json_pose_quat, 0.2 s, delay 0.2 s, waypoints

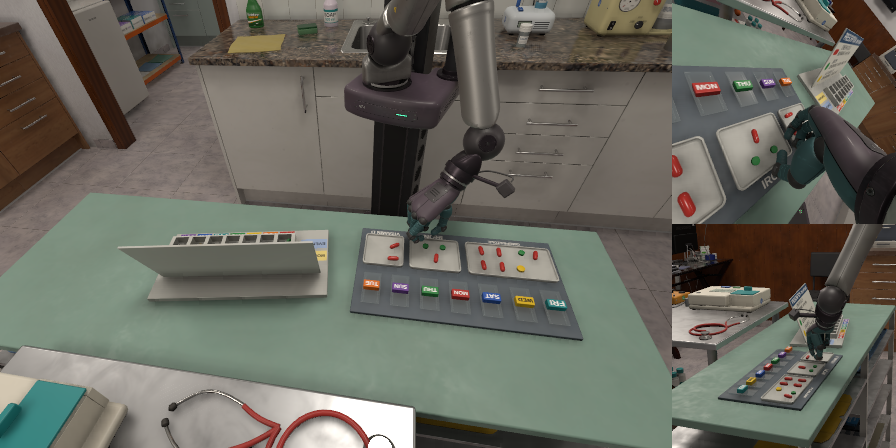R 430 272 840, 0 0 -100, 83 -56 0, 9, tips 17 30 106, 18 64 108, 6 43 74, -10 40 66, -22 39 59. Base. Camera 988 385 1414, -61 -38 -69, -50 87 -4
{"arm": {"position": [0.430, 0.272, 0.840], "rotation": [0.001, -0.884, -0.467, 0.002], "gripper": 0.009, "thumb": [0.017, 0.030, 0.106], "index": [0.018, 0.064, 0.108], "middle": [0.006, 0.043, 0.074], "ring": [-0.010, 0.040, 0.066], "little": [-0.022, 0.039, 0.059]}, "base": [0.000, 0.000, 0.000]}

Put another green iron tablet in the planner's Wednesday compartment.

{"arm": {"position": [0.431, 0.271, 0.811], "rotation": [0.000, -0.876, -0.482, 0.002], "gripper": 0.010, "thumb": [0.017, 0.029, 0.107], "index": [0.017, 0.063, 0.108], "little": [-0.021, 0.040, 0.059]}, "base": [0.000, -0.001, 0.000]}
